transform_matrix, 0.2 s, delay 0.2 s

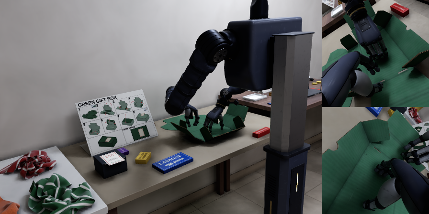R 437 -98 19, 2 -5 -100, -1 100 -5, 80, tips 15 -1 124, 21 94 125, 4 95 125, -12 95 122, -28 96 107. L 480 39 77, -19 7 -98, -4 100 8, 26, tips 15 -27 124, 23 -67 125, 6 -67 125, -10 -41 65, -21 -39 59. Base. Camera -809 959 658, 84 -47 -28, -50 -86 -7
right matrix: -1.000 -0.010 0.019 0.437 -0.011 0.999 -0.052 -0.098 -0.018 -0.052 -0.998 0.019; gripper: 0.080; thumb: 0.015 -0.001 0.124; index: 0.021 0.094 0.125; middle: 0.004 0.095 0.125; ring: -0.012 0.095 0.122; little: -0.028 0.096 0.107
left matrix: -0.980 -0.038 -0.194 0.480 -0.052 0.996 0.070 0.039 0.191 0.079 -0.978 0.077; gripper: 0.026; thumb: 0.015 -0.027 0.124; index: 0.023 -0.067 0.125; middle: 0.006 -0.067 0.125; ring: -0.010 -0.041 0.065; little: -0.021 -0.039 0.059
base: 0.000 0.000 0.000

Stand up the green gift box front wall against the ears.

right matrix: -1.000 -0.015 0.002 0.435 -0.015 0.996 -0.092 -0.101 -0.001 -0.092 -0.996 0.008; gripper: 0.085; middle: 0.004 0.103 0.127
left matrix: -0.976 -0.068 -0.207 0.558 -0.051 0.995 -0.084 0.045 0.211 -0.071 -0.975 0.068; thumb: 0.015 -0.026 0.124; ring: -0.010 -0.040 0.066; little: -0.021 -0.039 0.060
